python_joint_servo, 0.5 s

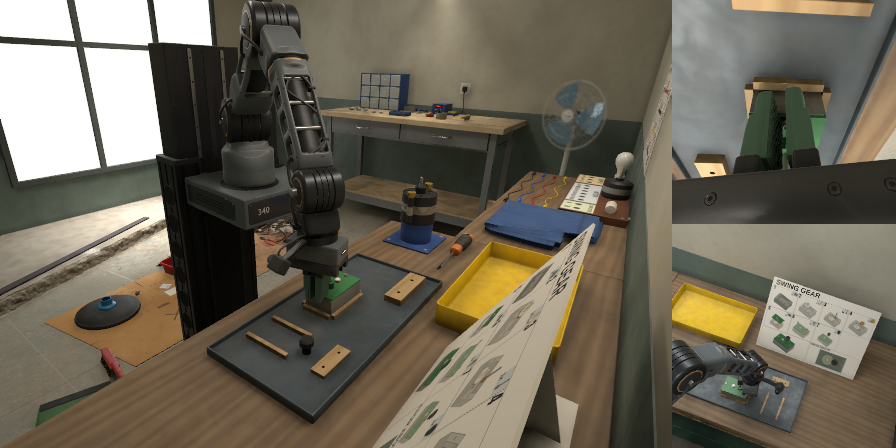R joints 22 45 97 0 37 48, 506 -185 61, 0 0 -100, -94 -33 0, 8. Torso joints 535. Base. Camera 933 -618 432, -62 69 -37, 74 67 2
arm.servo_j([0.393, 0.793, 1.694, -0.003, 0.650, 0.841])
arm.gripper.move(0.008)
torso.move(0.535)
base.move(0.000, 0.000, 0.000)

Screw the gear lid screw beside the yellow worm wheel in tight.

arm.servo_j([0.398, 0.757, 1.769, 0.001, 0.608, 1.999])
arm.gripper.move(0.000)
